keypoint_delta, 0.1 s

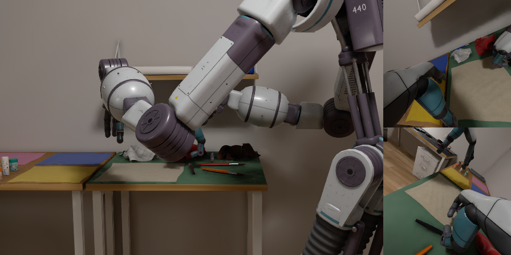R -24 396 1986, 0 100 0, -100 0 -5, 13, tips 24 35 133, 26 81 135, 8 54 93. L -261 290 1866, 0 100 1, 31 1 -95, 119, tips 21 13 152, 30 -130 154, 6 -130 154. Base. Camera 1202, 0 14 99, 100 1 0

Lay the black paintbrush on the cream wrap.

R508503506495501500505501499t500500500i500500500m500500500 L500500500 B500500500
